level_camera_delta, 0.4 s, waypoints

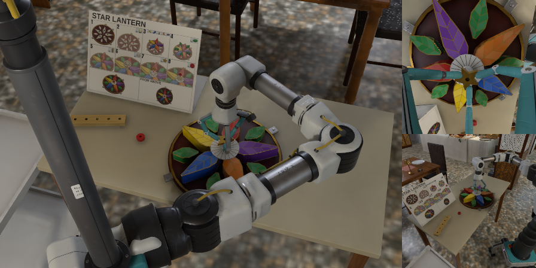R 24 1231 941, -3 100 -1, -80 -3 -60, 31, tips 0 -23 167, 19 11 167, -19 11 167. Base. Camera 1304, -3 78 63, 100 4 0

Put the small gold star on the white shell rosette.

R500505500500500500485t500504498i500496499m500496499 B500500500
